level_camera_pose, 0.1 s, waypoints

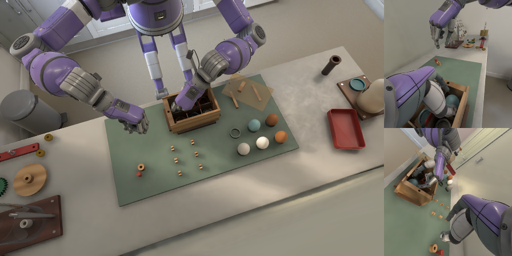R -209 657 272, -1 95 -31, 100 0 -4, 17, tips 15 24 124, 15 69 126, 6 43 74, -10 40 66. L -90 737 415, -38 90 23, 48 -2 88, 24, tips 16 -21 124, 15 -74 125, 6 -45 63, -10 -43 55. Base. Camera 825, -4 92 39, 100 4 0
R448664318499595469600500496017t500500500i500500500m500500500r500500500 L478684354462590523548498588024t500500500i500500500m500500500r500500500 B500500500

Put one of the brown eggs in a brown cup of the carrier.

L482676353462590523548498588024t500501500m500501506r500503507
